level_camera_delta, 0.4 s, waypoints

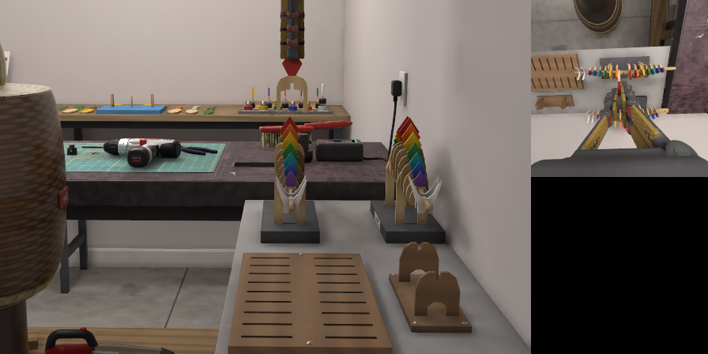R 51 47 1510, 1 100 0, 1 0 100, 5. Camera 382, 0 19 98, 100 0 0

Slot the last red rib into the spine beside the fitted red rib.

R499586516501500500495
